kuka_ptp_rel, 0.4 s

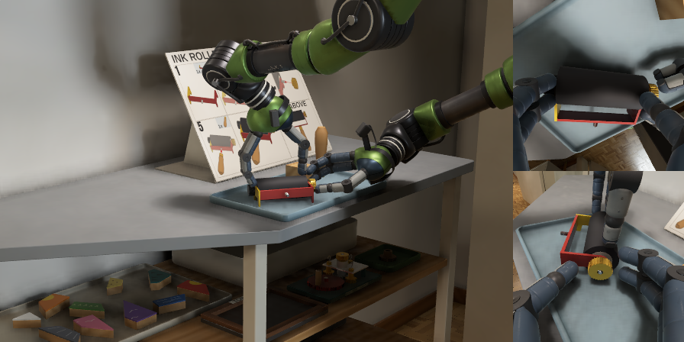R joints -12 6 54 75 -73 -24, 503 61 40, 59 75 -30, 81 -55 20, 41, tips 0 -30 145, 12 28 147, -12 28 146. L joints -2 28 51 40 -105 59, 559 123 58, -7 -11 -99, -55 -82 13, 86, tips 0 52 145, 12 -51 147, -12 -52 147. Torso joints 748. Base. Camera -484 1368 473, 64 -73 -25, -75 -66 1

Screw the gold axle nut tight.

R: PTP_REL {A1 -0.70, A2 0.46, A3 -1.61, A4 -0.77, A5 2.44, A6 -2.56}
R: GRIP(24.2)
R: SET_thumb({thumb_x 0.0, thumb_y 8.6, thumb_z -2.0})
R: SET_index({index_x 0.0, index_y -6.4, index_z -1.0})
R: SET_middle({middle_x 0.0, middle_y -5.2, middle_z -1.0})
L: PTP_REL {A1 -0.01, A2 -0.03, A3 0.07, A4 0.00, A5 -0.02, A6 0.02}
L: GRIP(87.4)
L: SET_index({index_x 0.0, index_y -0.2, index_z -1.5})
L: SET_middle({middle_x 0.0, middle_y 1.0, middle_z -1.0})
